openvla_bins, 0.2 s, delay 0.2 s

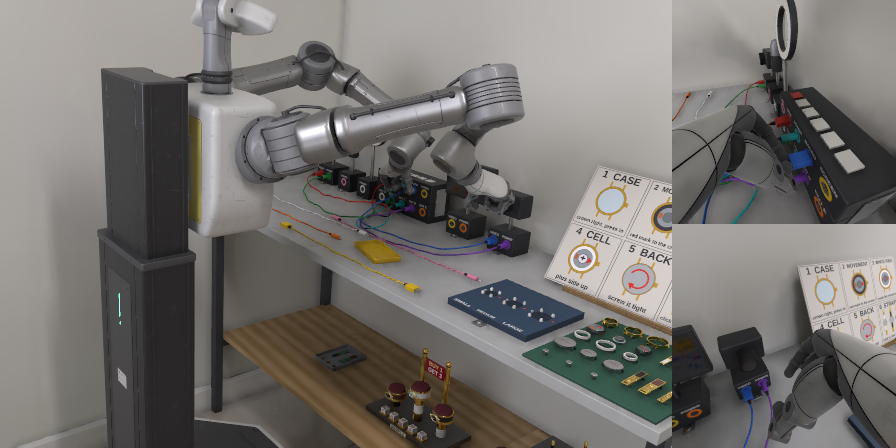R 368 -38 1772, 1 59 81, 99 9 -8, 22, tips 15 24 122, 17 77 124, 7 47 80, -11 44 71. L 200 -93 2096, 37 72 59, 62 29 -73, 0, tips 19 -45 122, 19 -60 124, 7 -47 78, -11 -44 69. Base. Camera 655, 6 -95 -32

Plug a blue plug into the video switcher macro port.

128 128 128 128 128 128 54 128 128 128 128 128 128 128 128 128 128 128 128 128 128 128 128 128 128 0 128 126 128 129 130 128 128 128 126 128 128 127 128 128 128
